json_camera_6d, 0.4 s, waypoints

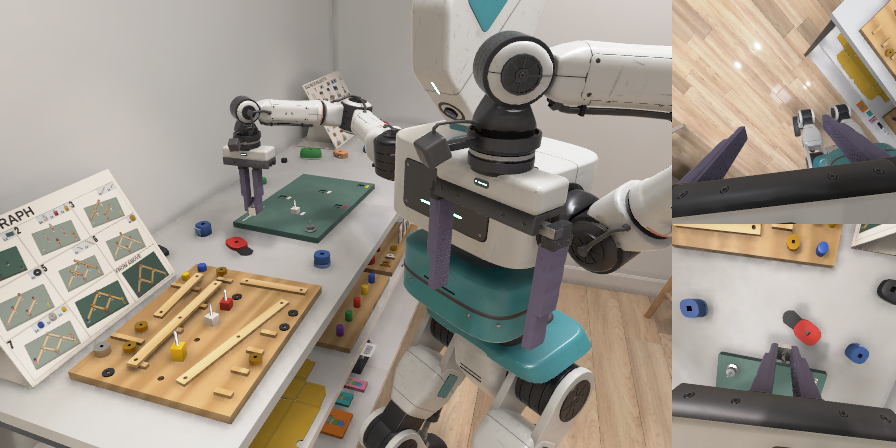R -220 -47 1377, 2 91 42, -93 -14 33, 21. L 165 90 585, 1 90 43, -56 -35 75, 128. Base. Camera 1442, -2 -90 -43
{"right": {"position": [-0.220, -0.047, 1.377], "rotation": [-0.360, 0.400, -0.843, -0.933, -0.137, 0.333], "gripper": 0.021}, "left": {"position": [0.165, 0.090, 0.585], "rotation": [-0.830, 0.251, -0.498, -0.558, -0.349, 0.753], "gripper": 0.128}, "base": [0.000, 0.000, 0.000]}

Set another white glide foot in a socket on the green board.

{"right": {"position": [-0.200, -0.109, 1.509], "rotation": [-0.384, 0.406, -0.829, -0.923, -0.150, 0.354], "gripper": 0.000}, "left": {"position": [0.165, 0.090, 0.585], "rotation": [-0.830, 0.250, -0.498, -0.557, -0.348, 0.754], "gripper": 0.128}, "base": [0.000, 0.000, 0.000]}
